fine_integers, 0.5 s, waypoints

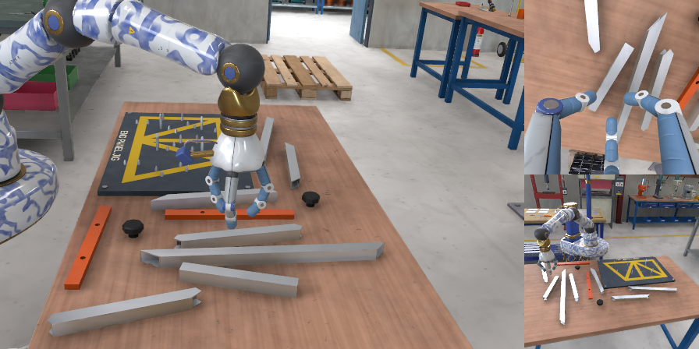R 166 -594 150, 1 0 -100, 90 43 1, 44, tips 0 -33 146, 25 14 145, -25 14 145. Base. Camera -504 -1075 604, 76 49 -42, 56 -82 6
16598,-59443,15028,16751,26444,46,4401,0,-3338,14576,2455,1426,14480,-2454,1399,14510,0,0,0

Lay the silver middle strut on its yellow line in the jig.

16506,-59374,2670,16668,26572,-16,5610,0,-3548,14650,3104,1834,14615,-3144,1763,14644,9,4,5
